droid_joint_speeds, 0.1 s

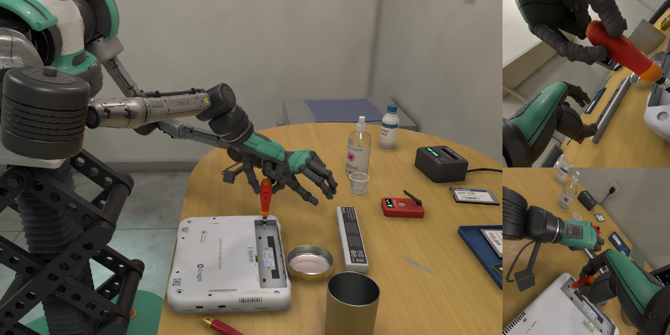R joints 92 62 -101 120 49 -53 55, 489 -163 121, 0 -1 -100, 95 30 0, 12, tips 14 32 124, 23 56 124, 5 63 124, -10 43 56, -22 42 51. L joints 32 2 -42 75 -6 -11 8, 617 -116 71, 68 -27 -69, -45 59 -67, 44, tips 15 -17 124, 23 -76 125, 6 -76 125, -10 -40 66, -22 -39 59. Torso joints 242. Camera 439 -1012 574, 2 90 -43, 100 -3 0

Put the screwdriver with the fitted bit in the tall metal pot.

[-0.10, -0.19, 0.11, 0.04, -0.29, -0.62, 0.92, 1.00, 0.000, 0.000, 0.000, 0.000, 0.000, 0.000, 0.000, 0.000, 0.000, 0.000, 0.000, 0.000, 0.000, 0.000, 0.000, 0.00, 0.00, 0.00, 0.00, 0.00, 0.00, 0.00, 0.54, 0.000, 0.000, 0.000, 0.000, 0.000, 0.000, 0.000, 0.000, 0.000, 0.000, 0.000, 0.000, 0.000, 0.000, 0.000, 0.000]
